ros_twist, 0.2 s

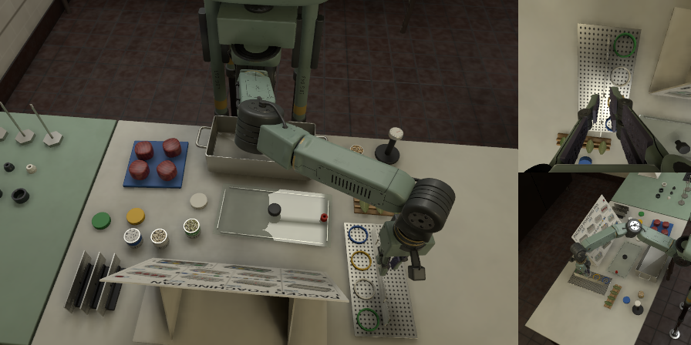R 745 340 105, 0 0 -100, 14 -99 0, 16. Base. Camera 1111 92 933, -57 -5 -82, -10 100 0

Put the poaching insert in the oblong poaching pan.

twist: {linear: {x: 0.004, y: 0.005, z: -0.070}, angular: {x: -0.01, y: 0.00, z: -0.25}}
gripper: {position: 0.016}
cmd_vel: {linear: {x: 0.000, y: 0.000}, angular: {z: 0.00}}
